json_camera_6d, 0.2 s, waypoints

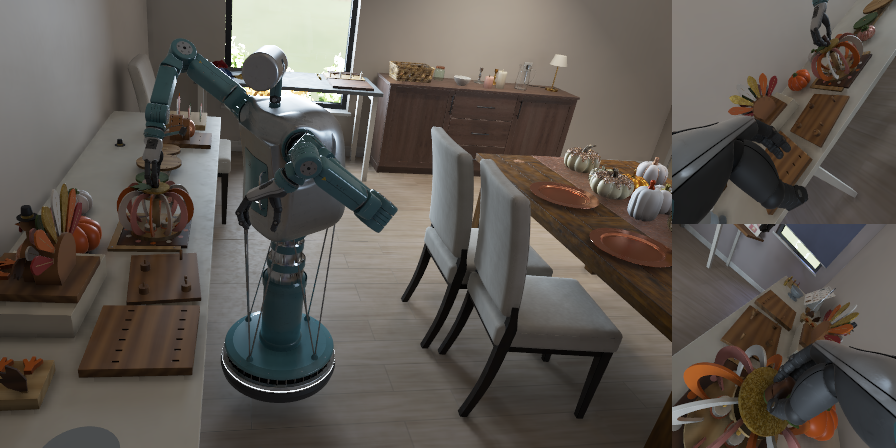R -600 -144 1785, -11 89 44, -1 44 -90, 20, tips 15 29 124, 24 64 125, 7 63 125. L -194 3 1384, -11 89 43, 99 13 -2, 52, tips 15 -13 124, 24 -80 126, 7 -80 126. Base. Camera 907, 11 -89 -43
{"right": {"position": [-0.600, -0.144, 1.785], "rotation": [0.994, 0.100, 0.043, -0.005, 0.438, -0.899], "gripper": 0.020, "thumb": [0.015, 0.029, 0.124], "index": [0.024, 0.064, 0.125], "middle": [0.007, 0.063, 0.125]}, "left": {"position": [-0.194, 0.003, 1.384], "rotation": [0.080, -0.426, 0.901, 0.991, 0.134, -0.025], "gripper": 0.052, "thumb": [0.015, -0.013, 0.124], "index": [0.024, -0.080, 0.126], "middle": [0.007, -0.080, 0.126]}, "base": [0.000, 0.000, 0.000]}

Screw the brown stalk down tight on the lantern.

{"right": {"position": [-0.599, -0.145, 1.785], "rotation": [0.948, 0.224, -0.224, -0.298, 0.389, -0.872], "gripper": 0.005, "thumb": [0.017, 0.039, 0.122], "index": [0.023, 0.059, 0.124], "middle": [0.006, 0.059, 0.123]}, "left": {"position": [-0.194, 0.003, 1.384], "rotation": [0.090, -0.429, 0.899, 0.990, 0.136, -0.034], "gripper": 0.053, "thumb": [0.015, -0.013, 0.124], "index": [0.024, -0.080, 0.126], "middle": [0.007, -0.080, 0.126]}, "base": [0.000, 0.000, 0.000]}
